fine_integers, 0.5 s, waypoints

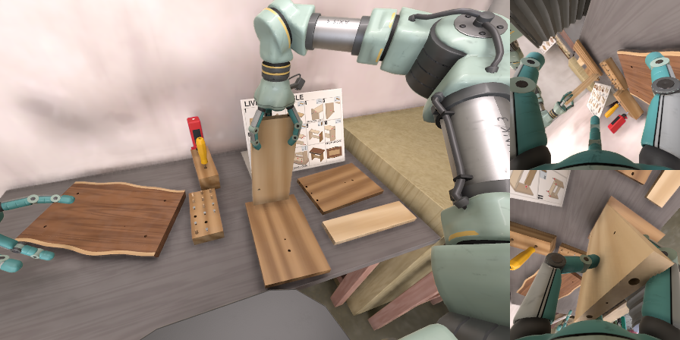R 543 -206 1138, 0 0 -100, -100 9 0, 53, tips 0 0 135, 44 26 148, -43 28 147. L 447 316 1052, -23 -83 -50, 13 48 -87, 142, tips 0 82 147, 71 -41 146, -71 -41 147. Base. Head -17 41. Camera 108 -24 1435, 71 -22 -66, -30 -95 0
54305,-20598,113779,21166,-23189,15,5269,0,-16,13536,4422,2638,14767,-4311,2797,14725,44722,31560,105213,-3456,-25899,14921,14210,0,8213,14661,7109,-4092,14628,-7088,-4073,14655,0,0,0,-3014,7212

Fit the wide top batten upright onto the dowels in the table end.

53855,-20473,112459,21149,-23376,-13,5115,0,2237,11393,3875,586,14503,-3835,714,14516,44688,31561,105220,-3462,-25899,14929,14210,0,8223,14656,7080,-4064,14643,-7151,-4086,14617,-12,6,1,-2995,7215
